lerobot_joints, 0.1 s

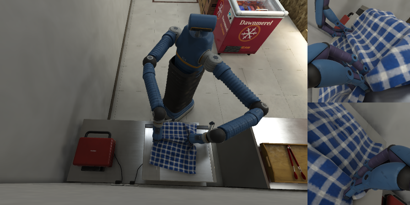R joints 100 -18 -88 44 -97 62 -156, 800 443 1207, -1 -1 -100, 75 67 -2, 3, tips 14 26 145, 17 45 141, 6 43 142, -11 42 138. L joints 95 82 -78 96 110 -74 -30, 640 612 1229, 0 0 -100, -72 70 0, 0, tips 11 -37 144, 25 -46 143, 3 -50 146, -11 -43 138. Torso joints 457. Camera 1007 640 2267, -30 -37 -88, -77 64 0
{"right_j1.pos": 99.5, "right_j2.pos": -18.4, "right_j3.pos": -88.2, "right_j4.pos": 44.3, "right_j5.pos": -97.0, "right_j6.pos": 61.9, "right_j7.pos": -155.8, "right_grip.pos": 2, "right_thumb_x.pos": 13.5, "right_thumb_y.pos": 26.5, "right_thumb_z.pos": 144.6, "right_index_x.pos": 17.3, "right_index_y.pos": 44.7, "right_index_z.pos": 141.5, "right_middle_x.pos": 6.0, "right_middle_y.pos": 43.5, "right_middle_z.pos": 142.2, "right_ring_x.pos": -10.5, "right_ring_y.pos": 42.0, "right_ring_z.pos": 137.8, "left_j1.pos": 94.9, "left_j2.pos": 82.0, "left_j3.pos": -78.3, "left_j4.pos": 95.6, "left_j5.pos": 110.0, "left_j6.pos": -73.7, "left_j7.pos": -30.3, "left_grip.pos": 0, "left_thumb_x.pos": 11.3, "left_thumb_y.pos": -37.1, "left_thumb_z.pos": 143.7, "left_index_x.pos": 25.4, "left_index_y.pos": -46.5, "left_index_z.pos": 143.1, "left_middle_x.pos": 2.8, "left_middle_y.pos": -49.7, "left_middle_z.pos": 146.0, "left_ring_x.pos": -10.7, "left_ring_y.pos": -43.4, "left_ring_z.pos": 138.1, "t1.pos": 456.9}

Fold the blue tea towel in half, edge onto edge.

{"right_j1.pos": 99.3, "right_j2.pos": -18.3, "right_j3.pos": -88.4, "right_j4.pos": 44.3, "right_j5.pos": -97.1, "right_j6.pos": 61.6, "right_j7.pos": -155.7, "right_grip.pos": 0, "right_thumb_x.pos": 17.0, "right_thumb_y.pos": 59.0, "right_thumb_z.pos": 140.4, "right_index_x.pos": 18.2, "right_index_y.pos": 26.8, "right_index_z.pos": 133.1, "right_middle_x.pos": 5.1, "right_middle_y.pos": 33.1, "right_middle_z.pos": 136.7, "right_ring_x.pos": -10.4, "right_ring_y.pos": 42.1, "right_ring_z.pos": 137.1, "left_j1.pos": 94.9, "left_j2.pos": 81.9, "left_j3.pos": -78.3, "left_j4.pos": 95.5, "left_j5.pos": 110.0, "left_j6.pos": -73.8, "left_j7.pos": -30.3, "left_grip.pos": 0, "left_thumb_x.pos": 17.8, "left_thumb_y.pos": -70.4, "left_thumb_z.pos": 136.4, "left_index_x.pos": 18.6, "left_index_y.pos": -29.1, "left_index_z.pos": 133.7, "left_middle_x.pos": 5.0, "left_middle_y.pos": -32.5, "left_middle_z.pos": 136.4, "left_ring_x.pos": -10.4, "left_ring_y.pos": -41.6, "left_ring_z.pos": 137.2, "t1.pos": 456.8}
